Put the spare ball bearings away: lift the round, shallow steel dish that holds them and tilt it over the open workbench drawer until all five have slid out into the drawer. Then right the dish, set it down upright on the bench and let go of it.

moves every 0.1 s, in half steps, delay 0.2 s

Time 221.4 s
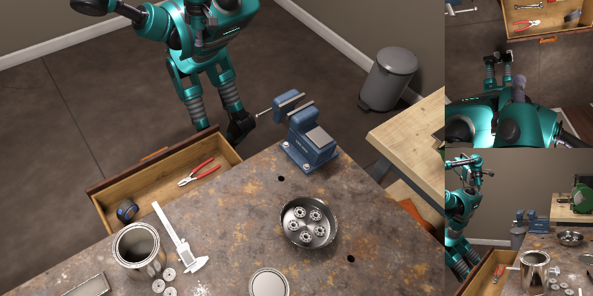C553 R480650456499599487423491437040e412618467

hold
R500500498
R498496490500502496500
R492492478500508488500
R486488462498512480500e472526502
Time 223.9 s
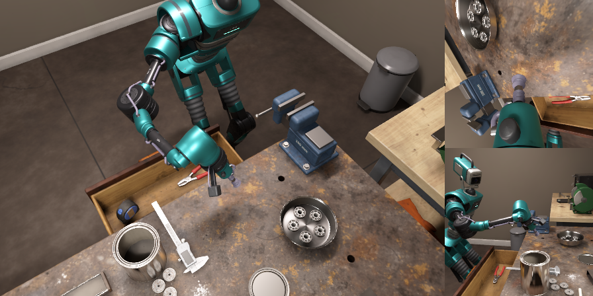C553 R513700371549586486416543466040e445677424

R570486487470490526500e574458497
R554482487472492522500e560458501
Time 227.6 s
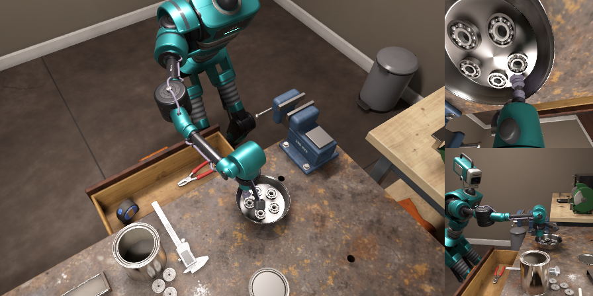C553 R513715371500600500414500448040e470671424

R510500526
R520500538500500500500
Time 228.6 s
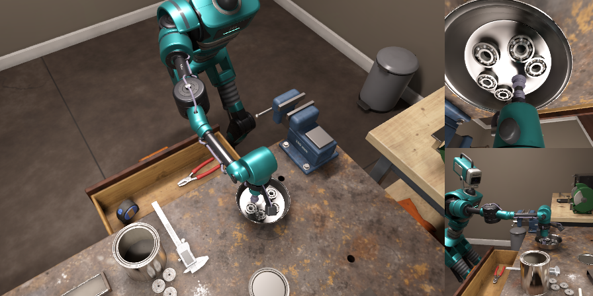C553 R519716370500600500415500448000e476671425

R498488502500502500500
R496470510500510500500
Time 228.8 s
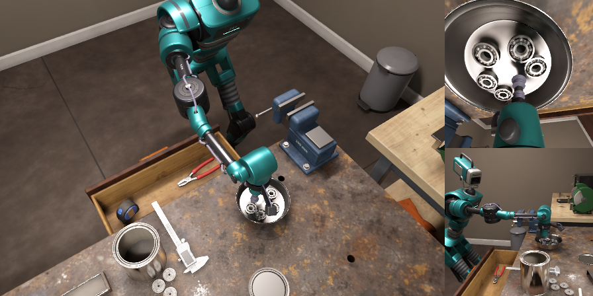C553 R519716370500600500415500448000e475671425

R496456520500520500500
R492452532500528498500
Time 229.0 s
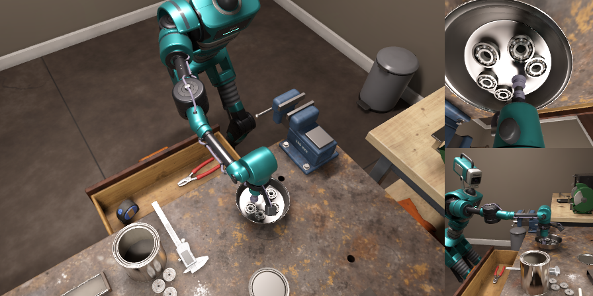C553 R519715370499600500414500449000e473670424

R487458544500532498500
R488470540500528500500
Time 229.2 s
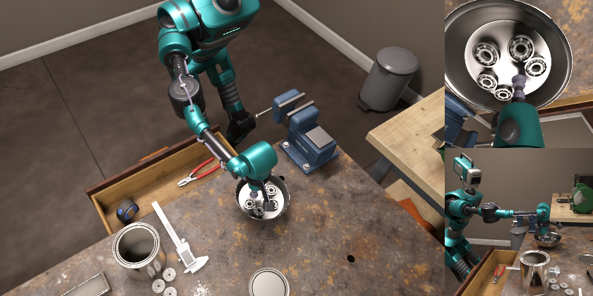C553 R518710373499600500409499458000e468668423

R492482526500520500500
R498492512502510498500
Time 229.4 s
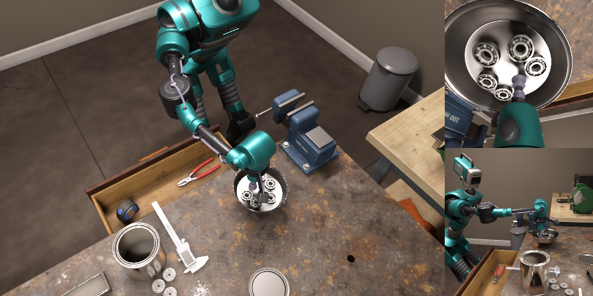C553 R517707378500600500405500469000e463668423

R498496504500504498500
hold
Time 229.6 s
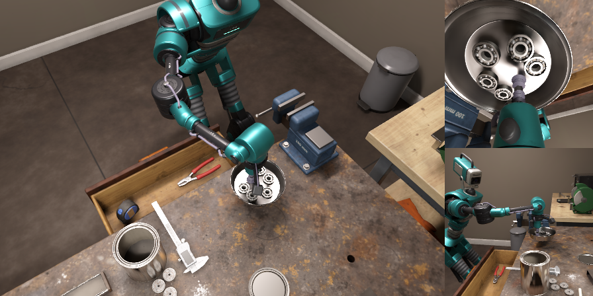C553 R516705380500600500403500475000e461668423

hold
R500496504500506500500
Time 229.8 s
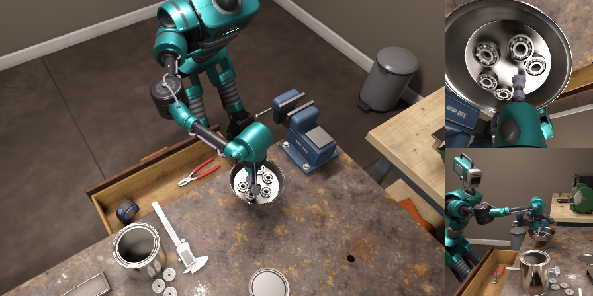C553 R516705380500600500403500476000e461668423

R500496510500512500500
R498494518500522500500
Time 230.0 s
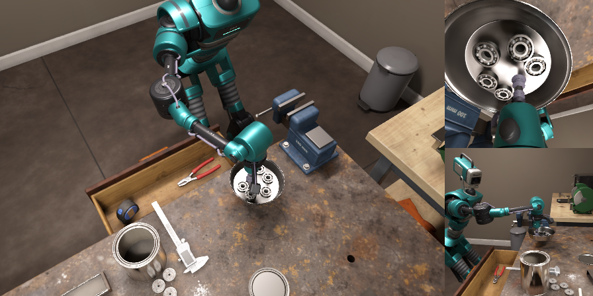C553 R516705381500600500403500476000e461668423

R494494526500530498500
R492494532500532498500
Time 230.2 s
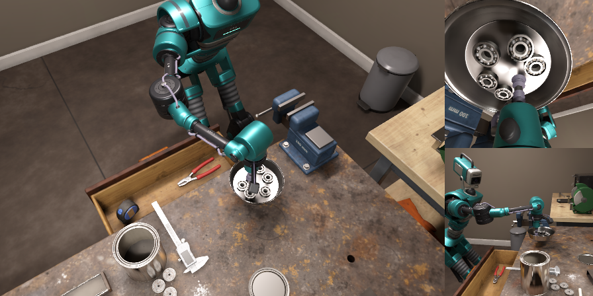C553 R516705382500600500402500482000e459668423

R492494536500532500500e470496502
R492494536500534500500e472496502
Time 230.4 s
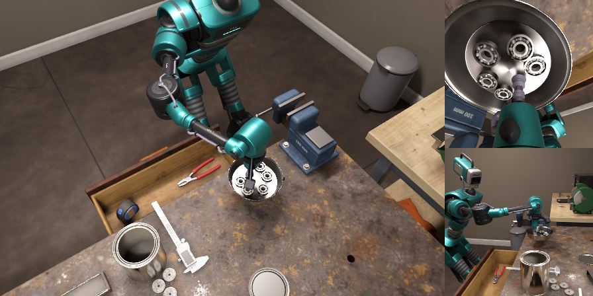C553 R515705385500600500400500495000e456668423

R492494536500534500500e474498502
R492496534500534500500
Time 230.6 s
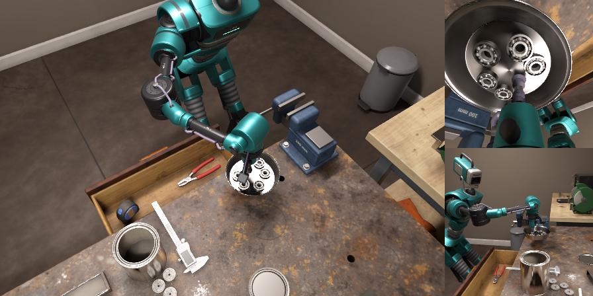C553 R514704389500600500400500507000e453668423

R492496534500534500500
R492496534500534500500
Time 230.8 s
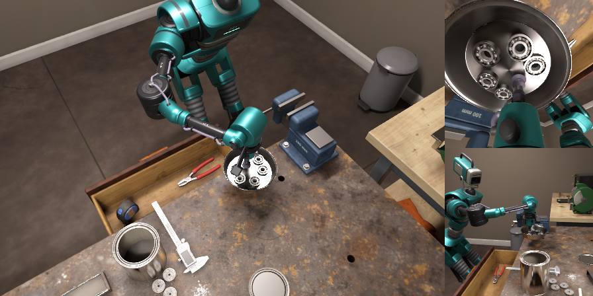C553 R513704393500600500402500520000e450668423

R492496534500534500500
R492496534500534500500
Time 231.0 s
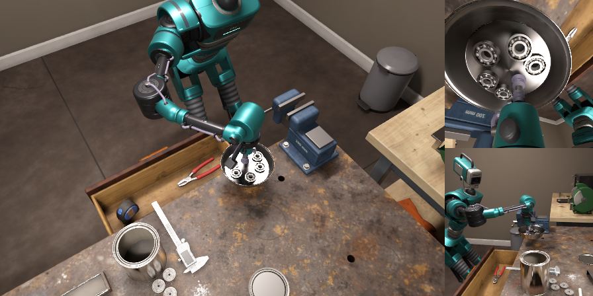C553 R512704397500600500406500533000e448668423

R492496532500534500500
R492496532500534500500
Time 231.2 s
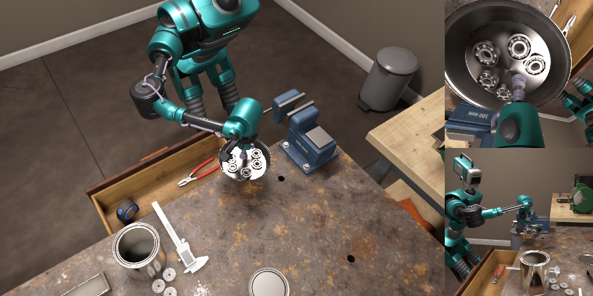C553 R511704400500600500411500545000e446669424

R492496532500534500500
R492498532500534500500
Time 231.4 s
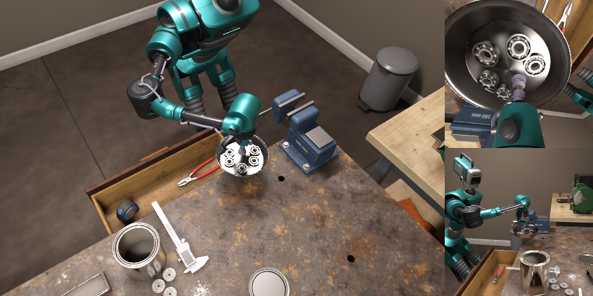C553 R510704404500600500418500557000e444669424

R490498530500534500500
R492498530500532500500
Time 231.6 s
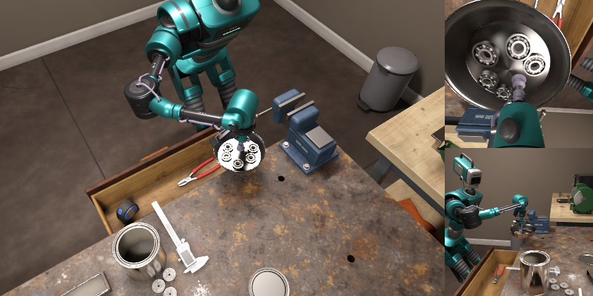C553 R510704408500600500426500567000e442669424

R492500530500532500500
R492502530500534502500
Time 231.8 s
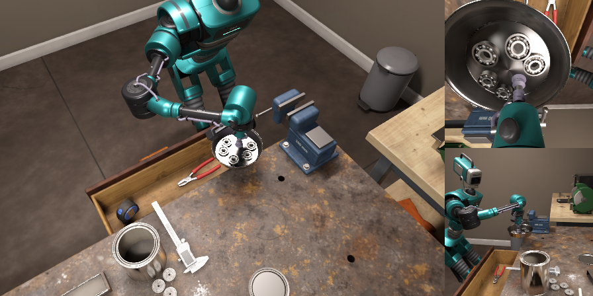C553 R508704411501600500435501576000e440670425

R490500530500534500500
R490500528504532498500
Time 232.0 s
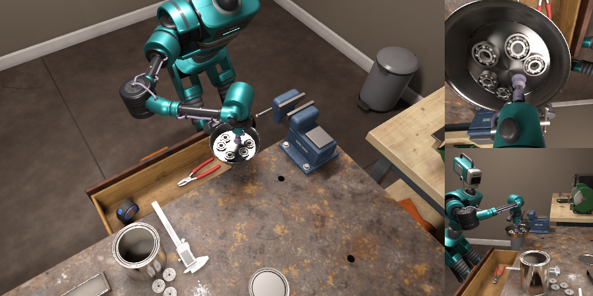C553 R508705414501600500446501584000e439670425

R490500528508528496500
R490500530512522490500
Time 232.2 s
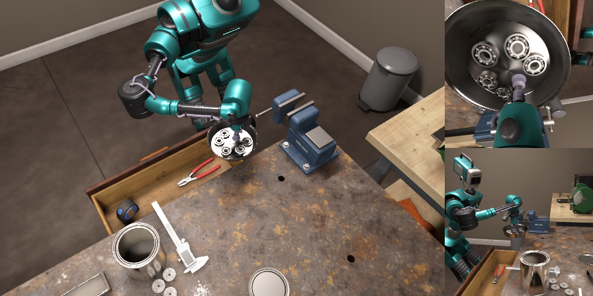C553 R506705418501600500457500590000e437671426

R488500530516516484500
R486500528520512480500e454506517
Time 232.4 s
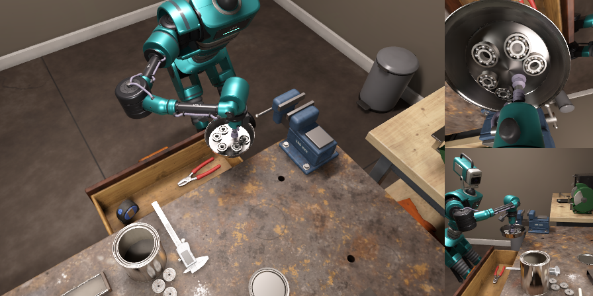C553 R505705421504600504466498594000e434672426

R486500528524506476500
R486502526526502474500
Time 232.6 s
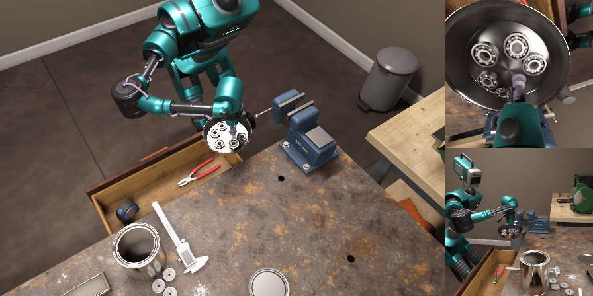C553 R504706424511599510471493596000e429672428

R484504524526500472500
R486504520524500472500
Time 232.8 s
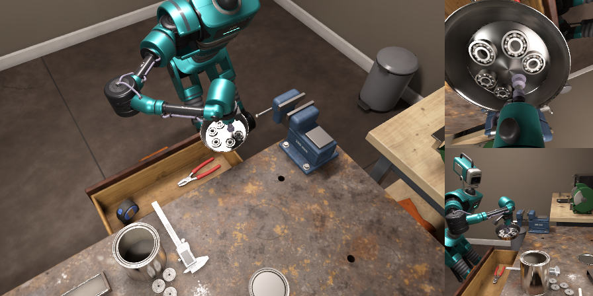C553 R502706427521596519472487595000e424674431

R490504514524500474500
R492504508524500474500
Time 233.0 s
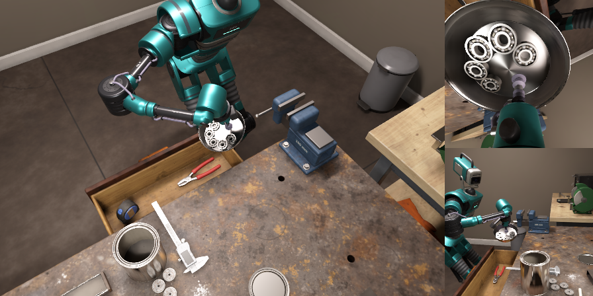C553 R501707430531591529471480594000e418676434

R492502504524500472500
R494498502524500472500
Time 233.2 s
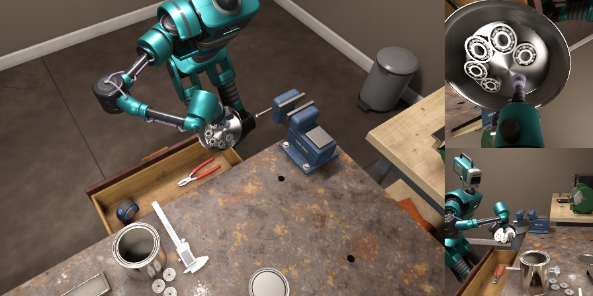C553 R500707431540584537468474591000e415677437

R494496498524500474500
R494496496526500474500
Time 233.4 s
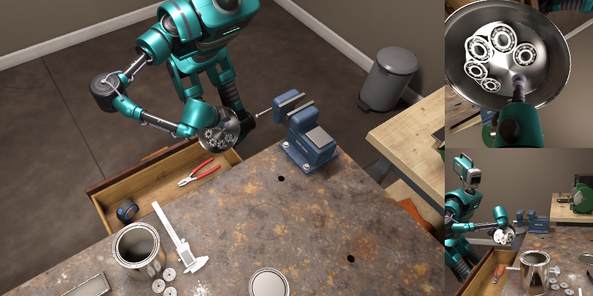C553 R499708432549575545465469589000e412678439

R494496496526500474500
R494494496524500474500
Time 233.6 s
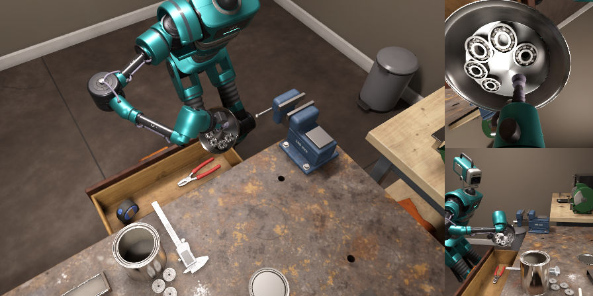C553 R499707431556565552462465585000e410679440

R496494496524500474500
R496496496524500472500
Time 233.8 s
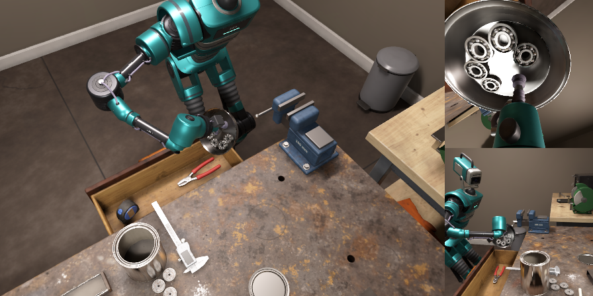C553 R498707431562553558458460582000e409680441

R494496496524500472500
R494496496526500474500
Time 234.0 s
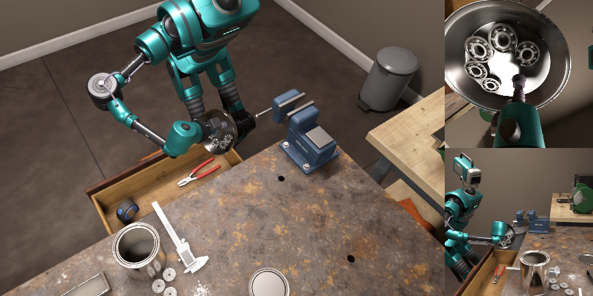C553 R498707430567541562454457578000e409682442

R494496496526500474500
R494496496524500474500
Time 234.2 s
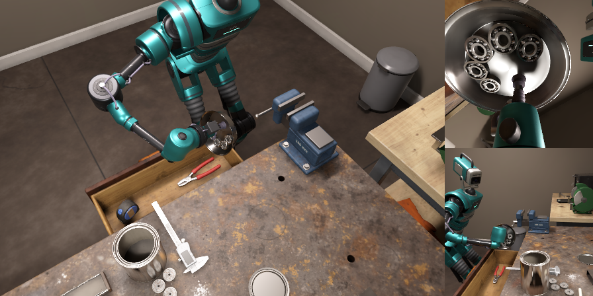C553 R497706430570527566449455573000e409684442

R494496496524500472500
R494498496524500472500e510518496
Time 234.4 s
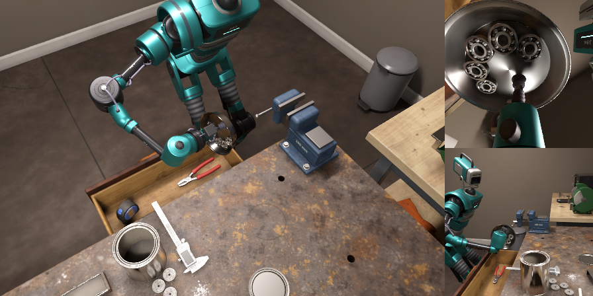C553 R496706429573513568445453569000e410686443

R496500496524498474500
R496500496522498478500
